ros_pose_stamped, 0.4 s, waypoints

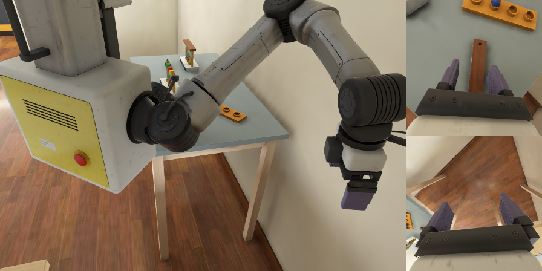R 37 -608 308, 9 -12 -99, -96 -27 -5, 94. L 459 -13 76, 71 -15 -69, -21 -98 0, 58. Base. Camera -409 -503 658, 75 32 -58, 42 -90 5
right_pose: {position: {x: 0.0365, y: -0.6079, z: 0.3082}, orientation: {x: 0.793, y: -0.605, z: 0.072, w: 0.021}}
right_gripper: {position: 0.0940}
left_pose: {position: {x: 0.4590, y: -0.0126, z: 0.0758}, orientation: {x: 0.913, y: -0.097, z: 0.394, w: 0.043}}
left_gripper: {position: 0.0576}
base: {forward: 0.0000, left: 0.0000, turn_left: 0.000}

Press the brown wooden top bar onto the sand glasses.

right_pose: {position: {x: 0.0364, y: -0.6073, z: 0.3080}, orientation: {x: 0.793, y: -0.605, z: 0.072, w: 0.020}}
left_pose: {position: {x: 0.4540, y: -0.0263, z: 0.0692}, orientation: {x: 0.916, y: -0.086, z: 0.390, w: 0.038}}
base: {forward: 0.0000, left: -0.0001, turn_left: 0.000}
